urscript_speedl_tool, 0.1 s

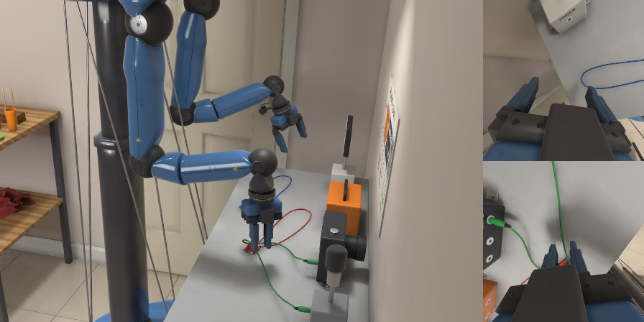R 79 738 1157, 3 99 -10, -95 0 -32, 26. L 214 677 1744, 39 92 6, -70 34 -63, 94. Base. Camera 812, 2 40 92, 100 -4 0

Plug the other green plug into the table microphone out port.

speedl(in_tool([0.017, 0.004, 0.114, 0.00, 0.00, 0.00]), a=5) # right
rq_move(184) # right
speedl(in_tool([0.000, 0.000, 0.000, 0.00, 0.00, 0.00]), a=5) # left
rq_move(0) # left
set_base([0.000, 0.000, 0.00])
